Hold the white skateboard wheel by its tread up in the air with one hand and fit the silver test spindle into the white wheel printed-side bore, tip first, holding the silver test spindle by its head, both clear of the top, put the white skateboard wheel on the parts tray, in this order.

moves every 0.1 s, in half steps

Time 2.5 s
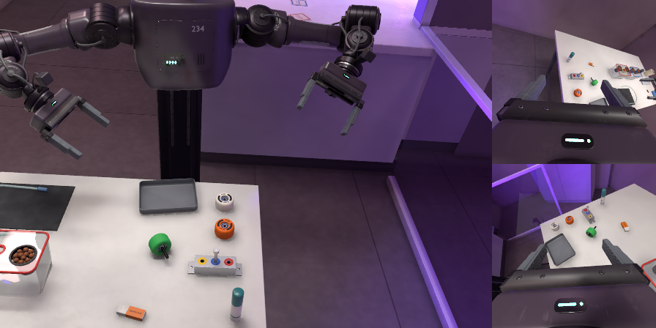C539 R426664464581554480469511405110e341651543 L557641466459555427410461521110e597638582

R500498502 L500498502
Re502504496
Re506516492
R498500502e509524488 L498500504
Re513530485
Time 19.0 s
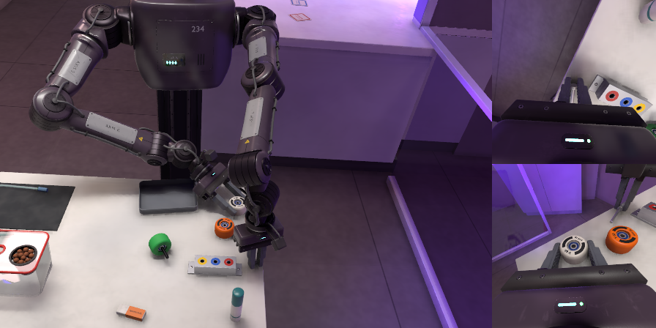C539 R517722474577545455449501414051e393660490 L527726427503600494407500463012e525640506

R500490502 L500478508e518480499
R500480502 L500460510498502502500
R500472500498498500500 L501452512492510510500
R500472504500494502500 L497448512487520517500
R502472504500494502500 L496442508483524521500e601480527
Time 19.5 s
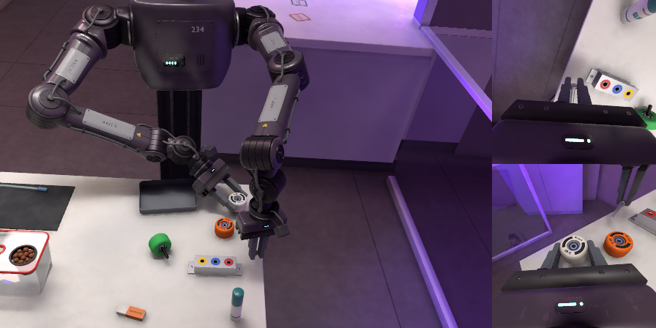C539 R517718474578546456451500413051e391658489 L526716428496599488405492470012e543630508

R502468502500488502500 L490442510477530525500e604500541
R502462498500472502500 L487440519469538529500e621514559
R500456494502460504500 L487434525459544532500
R498458492502454506500 L485436533452546534500
R497462488502452504500 L484436539446546535500
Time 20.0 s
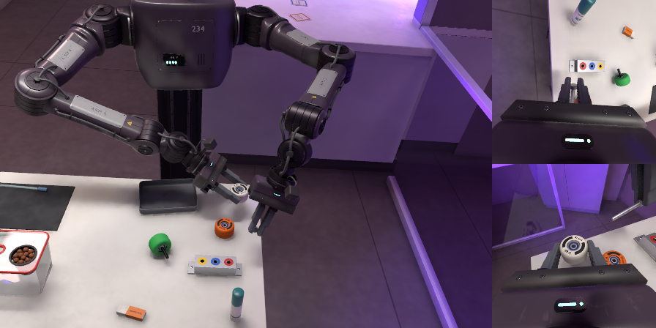C539 R517708473585549480477500403051e387646488 L523699433462586465408464513012e576633528

R495468482502450502500 L484438541441544531500
R493472478502448500500 L484440541435542529500
R491476474502450498500 L484440541433538527500
R491480470500452496500 L486436545429532525500
R491482470500458494500 L486430551427526525500
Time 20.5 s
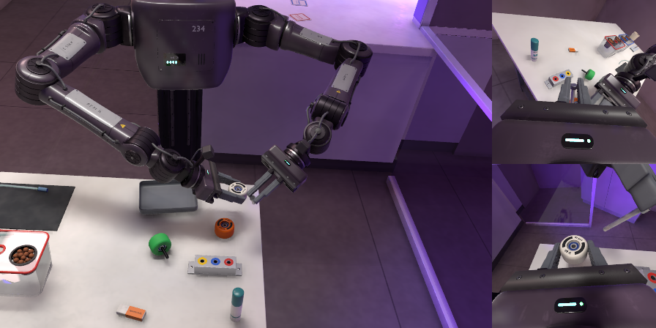C539 R516701466585548521524501403051e392638485 L520682444428542445431469566012e593641556

R491482472502466494500 L483434557427520523500
R491486478502476496500 L465450564431514521500
R491490484500486496500 L455474564443508517500
R494494492500494498500 L462504546468504509500
L473526523
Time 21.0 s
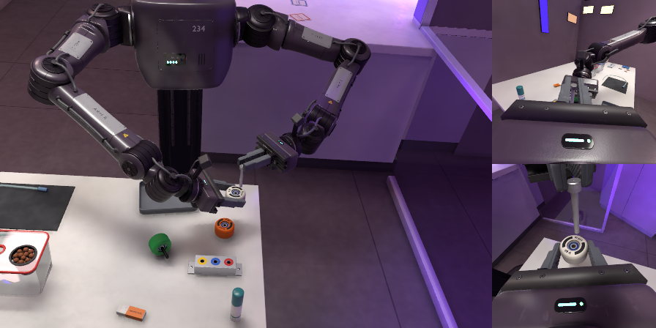C539 R514698460581545538543500410051e399636483 L513671458419499442442500581012e595647569

L484522511
hold
L498500502
hold
hold
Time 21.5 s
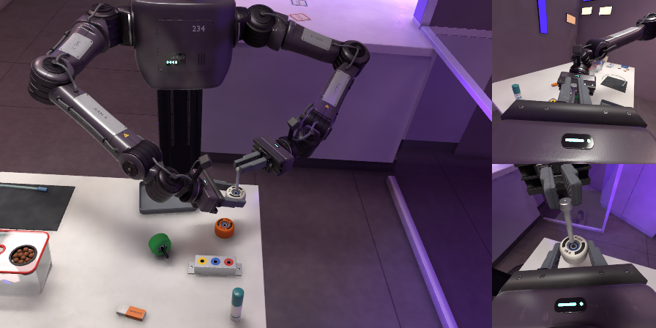C539 R514698460581545538543501410051e400636483 L511674459418499442442500582012e595648569

hold
hold
R496498502
hold
R496496502
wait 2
L496502500
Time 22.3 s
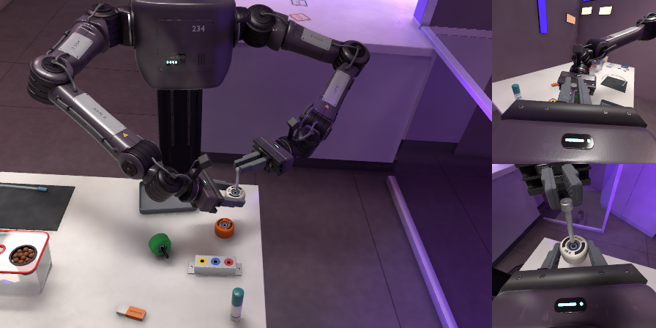C539 R514698460581545538543501410051e399636483 L511674459418499442442500582012e595648569

L496506498
L496508498
L496508500
L496508502
L498510502
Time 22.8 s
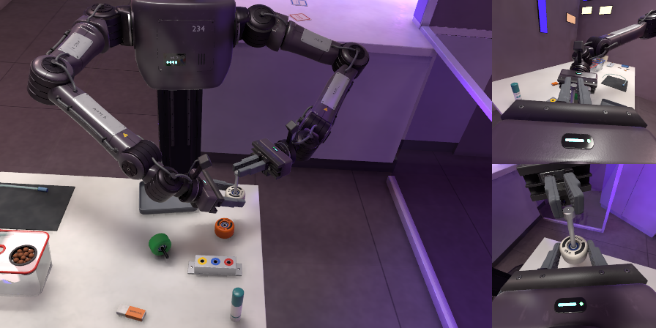C539 R514698460581545538543501410051e399636483 L511677459418499442442500582012e595649568

L498510502
L498510502
L496508502
L496508502
L498508502
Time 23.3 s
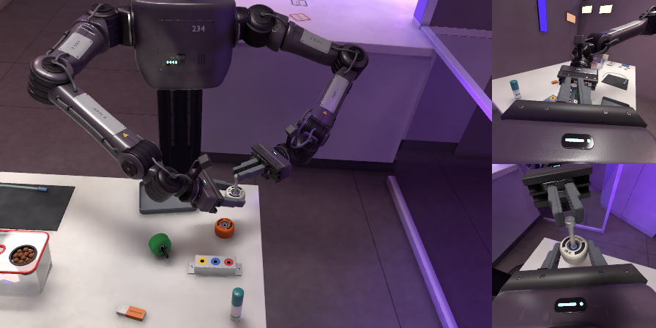C539 R514698460581545538543501410051e399636483 L510680459418499442442500582012e594650567

L498510502
L498510502
L498508502
L498508502
L498510502
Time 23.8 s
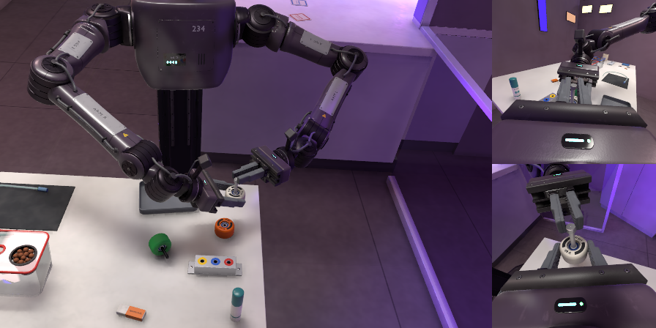C539 R514698460581545538543501410051e399636483 L511682459418499442442500582012e594652566

L498510502e497500488
L498508500
L498508500
L498510502
L498510502
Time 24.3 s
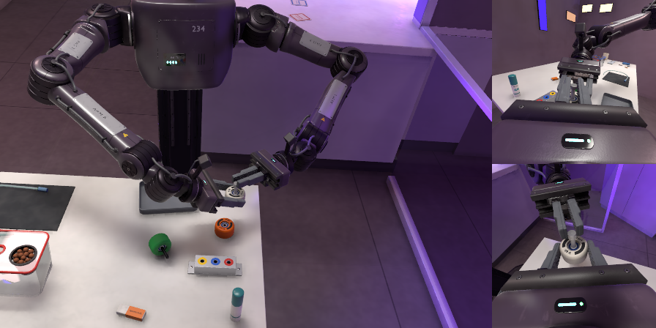C539 R514698460581545538543501410051e399636483 L511686459418499442442500582012e593652565

L498508502
L498508502
L498508502
L498510502
L498510502
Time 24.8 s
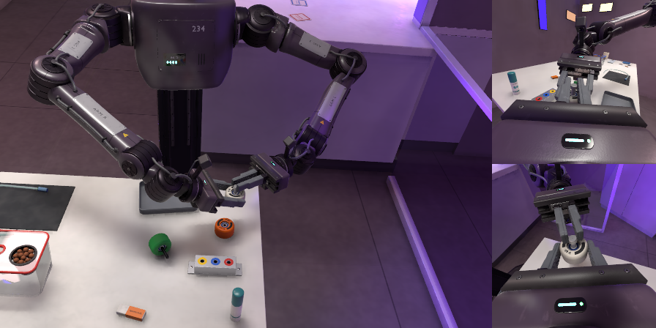C539 R514698460581545538543501410051e399636483 L511689459418499442442500582012e593653565

L498508502
L496508502
L496510502
L498510502
L498506500
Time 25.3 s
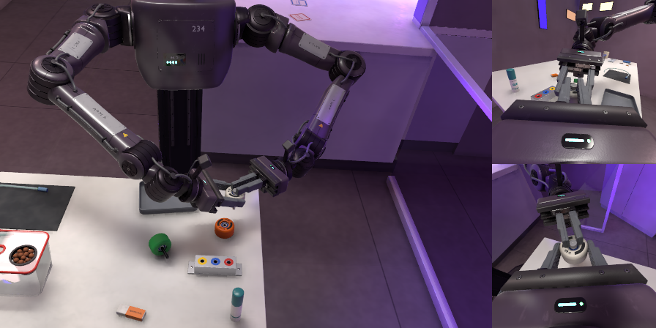C539 R514698460581545538543501410051e399636483 L510692459418499442442500582012e592654564

hold
R498496502
hold
hold
L498502502500500500514
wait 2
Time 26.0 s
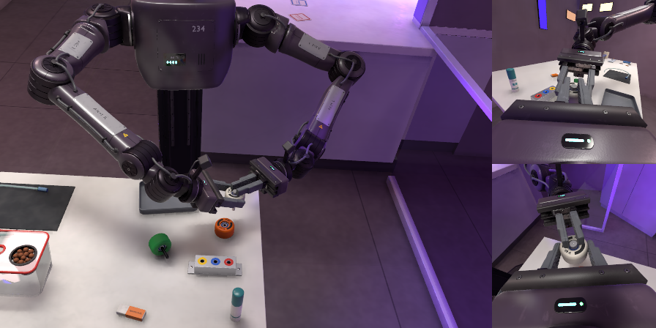C539 R514699461580545538543501410051e399636483 L511692459418498442442500582021e592655564

hold
hold
hold
L502500508
L515496517
L535492524
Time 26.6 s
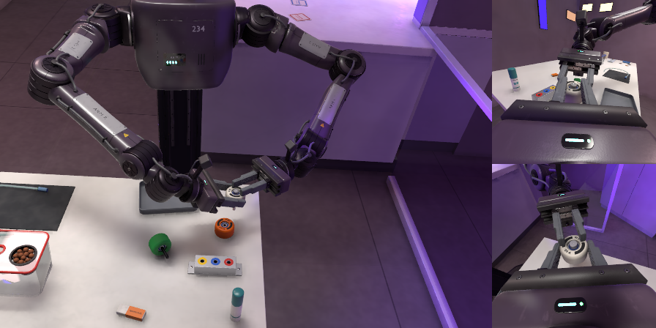C539 R514698460581545538543500410051e400636483 L513692461418498442442499582026e593654565

L555482525
R490500506506504504500 L569470517
R477500513517510511500 L578462502
R459500518529520521500 L580460492
R447500522542532532500 L574462489
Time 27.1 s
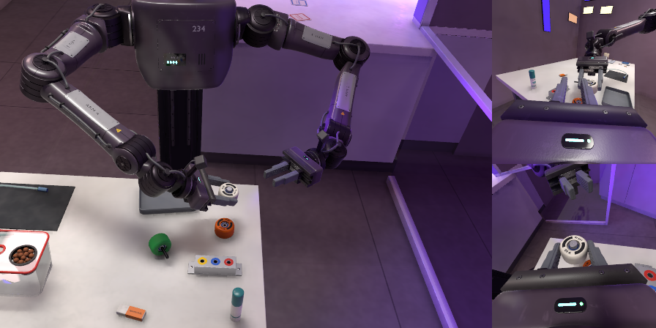C539 R509698462580547537534515407051e394636484 L532684462418498442442500582026e596647574

R443502527550540540500 L562466489
R445502527554544542500 L548474494
R447502524556548543500e463490514 L530484497
R449502522556552543500
R453502520554554542500
